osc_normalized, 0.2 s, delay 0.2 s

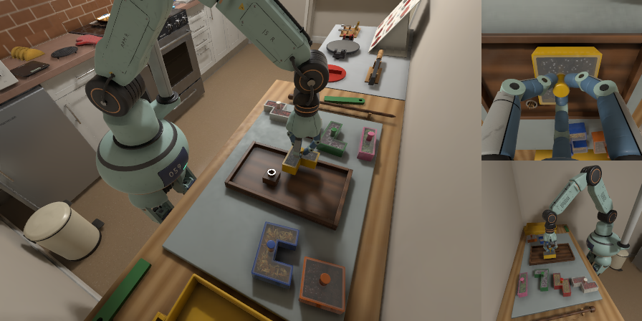R 503 150 108, 1 0 -100, 86 -50 0, 11, tips 0 -14 146, 11 6 146, -11 7 146. Base. Camera 611 -338 609, -38 56 -74, 88 47 -10

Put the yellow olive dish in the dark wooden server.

[-0.002, 0.000, -0.025, 0.000, 0.000, 0.000, 1.00, 0.000, 0.000, 0.000, 0.000, 0.000, 0.000, 0.000, 0.000, 0.000, 0.000, 0.000, 0.000]
